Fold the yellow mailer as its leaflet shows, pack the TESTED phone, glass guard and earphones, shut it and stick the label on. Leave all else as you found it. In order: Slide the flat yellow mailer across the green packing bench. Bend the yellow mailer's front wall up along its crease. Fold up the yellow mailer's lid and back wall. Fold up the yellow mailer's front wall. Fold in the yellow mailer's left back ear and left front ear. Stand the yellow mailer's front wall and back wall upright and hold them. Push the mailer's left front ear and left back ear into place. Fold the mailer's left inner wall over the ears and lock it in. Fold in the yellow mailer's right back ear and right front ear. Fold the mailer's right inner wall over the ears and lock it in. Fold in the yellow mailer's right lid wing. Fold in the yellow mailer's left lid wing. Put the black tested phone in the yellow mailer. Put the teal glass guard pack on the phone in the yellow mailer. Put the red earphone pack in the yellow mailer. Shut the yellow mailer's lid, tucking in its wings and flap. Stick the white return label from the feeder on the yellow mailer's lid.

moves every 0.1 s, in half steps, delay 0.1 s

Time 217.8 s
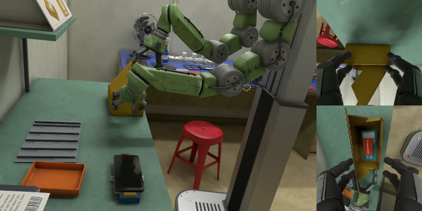C522 R498582537466594489591535521071t518456646i518543647m482543646r482456647e583559575 L484609507483569570403500477084t519549647i518450646m482448646r482549647e569563478

R546554512501500503500
R539548510501500503500t500503500 Lm500506501r500505500
R522530506
R510516504t500504500i500498500m500498500 Lm500507501
Rt500510500i500490500m500490500r500513500
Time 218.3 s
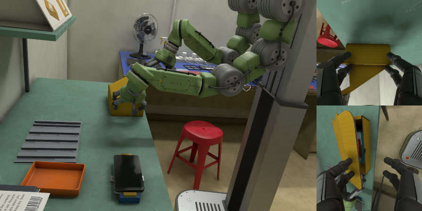C522 R508592540463592488590539520075t519452646i518543647m482543646r482453647e593564580 L484609507484569570403500478084t519549647i518450646m482449647r482549647e569563478

hold
Rr500513500
Ri500497499
Rr500511499 Lr500505499
R503512502 Lm500508500
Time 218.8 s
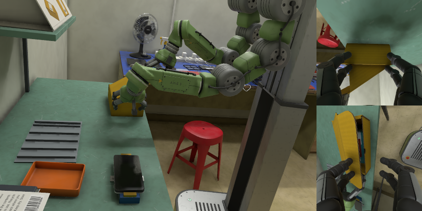C522 R508592540463592488590539520063t519454647i518533646m482533646r482455647e593564580 L484609507484569570402500478084t519549647i518450646m482449647r482549647e569563478

R516538505500500500500 Lr500506499
R530566509500500504500m500500499r500510499
R538584511499500506500i500503501m500503500r500510500
R532584508497500508500t500505500i500504501m500505500r500503500 Lm500508501r500505500
R520582505496500510500t500498500i500510501m500510501r500494501
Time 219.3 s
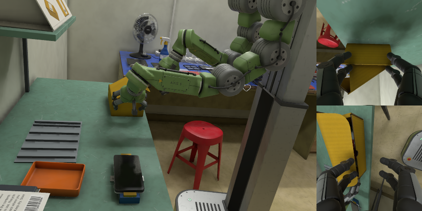C522 R513602541459590488588543520059t519459646i518533646m482533646r482463646e602567585 L484609508484569570402500478084t519549647i518450646m482450646r482551646e569563478

R512574503496500510500i500508500 Lm500507502r500501501
R506546501499500506500
R502516501 Lr500501501
Lr500501501
Lm500508501
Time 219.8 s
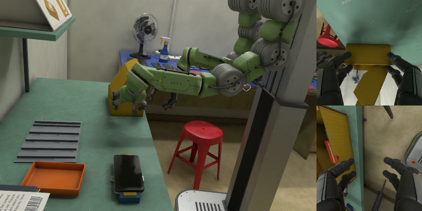C522 R516616542453587486585549519070t519457646i518543646m482543647r482457647e611570590 L484609507484569570403500478084t519549647i518450646m482449647r482552647e569563478

L498502499500500500500r500500501
hold
L497502501r500499500
Lm500499500
Lm500498499
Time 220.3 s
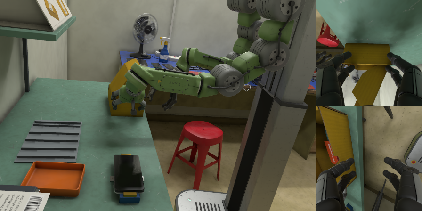C522 R516616542453587486585549519070t519457646i518543646m482543647r482457647e611570590 L483609507484569571403500478084t519550647i518450646m482455647r482551647e569563478

R504504500 L506504501m500497499
R504522498499500502500 L509514501496500500500m500496499r500499499
R505538496498500503500 L513522501494500499500m500495500
R504540498 Lm500495500
R503532499 L512522500m500493501r500497500
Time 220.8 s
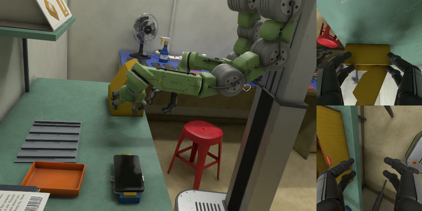C522 R517622541452587486585550519070t519457646i518543646m482543647r482457647e612570591 L484609508483570570403500477084t519550647i518450646m482455646r482553646e570563478

R502518501 Lm500491501
Lm500490501r500495500
Lm500489501r500495501
Lm500488501r500495501
Lm500487501r500495501
Lm500486501r500494501
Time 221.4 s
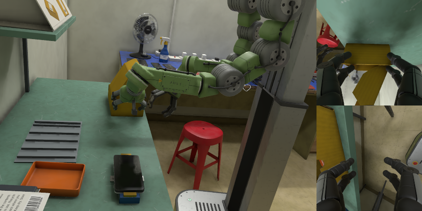C522 R517625541452586485584550519070t519457646i518543646m482543647r482457647e612571591 L484609507483570570403500477084t519550647i518450646m482454647r482551646e569563478

Lm500485500
Lm500485500
R499500497 Lm500484500
R500500496 Lm500483500r500495501
Lm500482499
Lm500482499
Lm500482498r500495500
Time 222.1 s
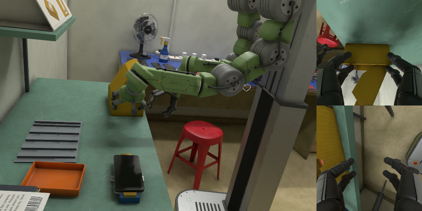C522 R517625541452586485584550519070t519457646i518543646m482543647r482457647e612571591 L483609507483569570403500477084t519550647i518450646m482452647r482550647e569563478

R502498501 Lm500482498
R500470500501500494500 Lm500482498
R497424498503500488500
R494392499504500482500
R493386500505500480500 Lm500488499
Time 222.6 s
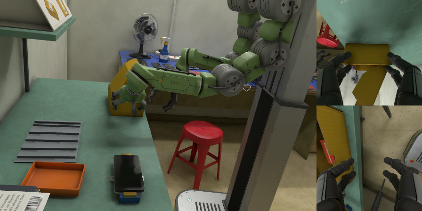C522 R516612541459590487588543519070t519457646i518543646m482543647r482457647e607569588 L484609507483570570403500477084t519550647i518450646m482446646r482551646e570563478

R489384498506500478500 Lm500489499
R486388496506500475500 Lm500490499r500494501
R482386496507498474500 Lm500491499
R477386495507498474500
R463396491507500474500 Lm500492499
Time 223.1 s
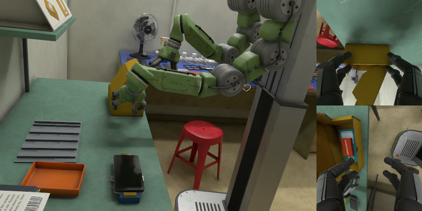C522 R513583540479597491595522522070t519457646i518543646m482543647r482457647e587555577 L484609507483570570403500477084t519549647i518450646m482446646r482551647e570563478

R445412487506500475500
R428432484506500478500 Lm500493500
R413454481505500480500 Lm500494500r500493500
R405474479503500483500
R403494478501500491500e405446467 Lm500495500e505506503
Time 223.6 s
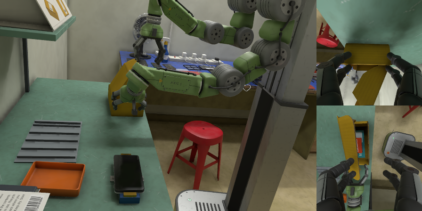C522 R493566536500600496597501523070t519457646i518543646m482543647r482457647e560531566 L484609507483570570403500477084t519549647i518450646m482447646r482551646e570563478

R410510478501500498500e422464473 Lm500496500
R431524483e445484482 Lr500493500
R461536490e472508492 Lm500498501r500493501
R500544500e505534503 Le503506502
R530550509 Lm500499501
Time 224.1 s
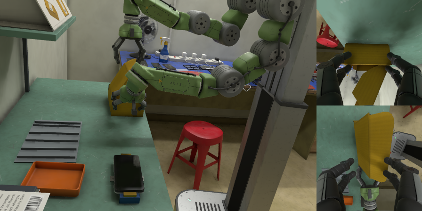C522 R479572532501600497597499523070t519457646i518543646m482543647r482457647e548527562 L484609507483569570403500477084t519549647i518450646m482446646r482551646e570564478

R540550511 Lm500500501r500492501
R539550510498500503500
R535552508500500504500
R532554508499500506500 Lm500499500
R529556506498500511500 Lm500500501
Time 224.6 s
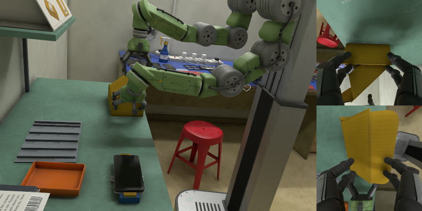C522 R488586535497600496597503523070t519457646i518543646m482543647r482457647e559540566 L484609507483569570403500477084t519549647i518450646m482448647r482551647e570564478

R527556505496500514500i500500501 Lm500501500r500491500
R525556506496500518500
R520554505494500522500 Lm500502500
R514550504494500522500 Lr500491501
R512552503495500520500 Lm500502501
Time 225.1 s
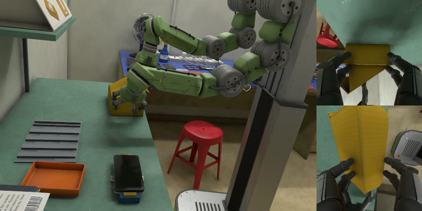C522 R493597535479597491595522522074t519454646i518544647m482544647r482455646e574553572 L484609508483570570403500477084t519550647i518450646m482449646r482551646e570564478

R510560504496500521500t500503501 Lm500502501r500491501
R508560503498500515500t500505501r500504500
R505552503t500508502r500507501
Rt500512501i500499499r500510501 Lm500500501
R503542502t500514502r500513502
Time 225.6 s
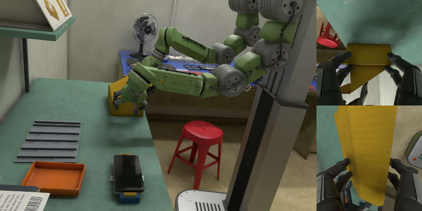C522 R494600535462592488589540520080t519448646i518543647m482544647r482449645e584560576 L485609508483570570403499477084t519550647i518450646m482451646r482549647e570564479

Rt500516501r500514502
R503534502503500488500t499518501r500516502 Lr500493500
R499520502502500489500t499519500r500517501 Lm500500501r500494500
R496504500501500494500t499520500r500517501 L506518499m500500501
R494488499502500497500t500519499r500516500 L508506498498502499500
